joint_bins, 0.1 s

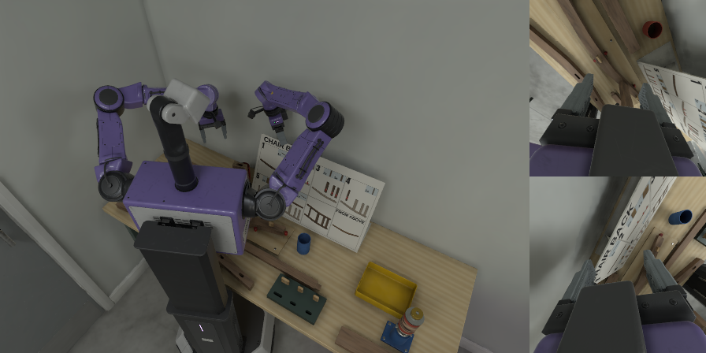R joints 140 33 41 102 88 97 -88, 498 -232 405, 1 -26 -97, -96 -27 6, 80. L joints 125 22 63 98 -32 -90 114, 471 46 390, -1 0 -100, 39 -92 0, 76. Torso joints 825. Base. Camera -565 -343 1381, 64 11 -76, 14 -99 -3

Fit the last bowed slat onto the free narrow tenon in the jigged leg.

128 128 128 128 128 128 128 217 120 129 122 121 121 135 131 205 128 128 128 128
